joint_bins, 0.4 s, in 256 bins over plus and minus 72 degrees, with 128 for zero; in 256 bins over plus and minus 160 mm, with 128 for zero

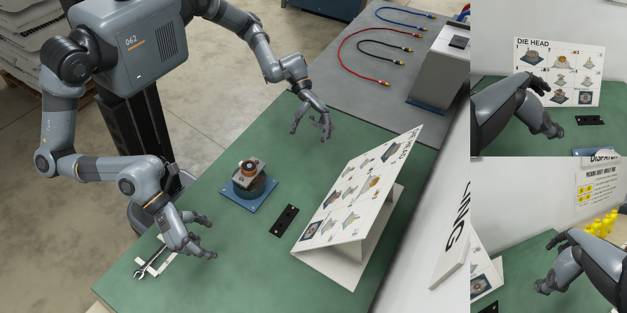R joints -7 32 -8 124 8 -57 87, 571 -282 183, 50 50 -70, 71 -70 1, 46, tips 17 4 122, 27 89 124, 6 44 75, -13 40 66. L joints 6 54 -25 122 32 -44 80, 574 174 182, 20 -65 -73, -96 -27 -2, 81, tips 16 2 124, 28 -95 125, 6 -95 125, -13 -40 67. Torso joints 726. Base. Camera 871 -518 918, -43 49 -76, 78 63 -3

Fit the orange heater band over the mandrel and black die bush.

128 128 128 128 128 128 128 121 128 128 128 128 128 128 128 128 128 128 128 128 114 123 140 141 103 110 154 213 128 128 128 128 128 128 128 128 128 128 128 128 127 128 128 128
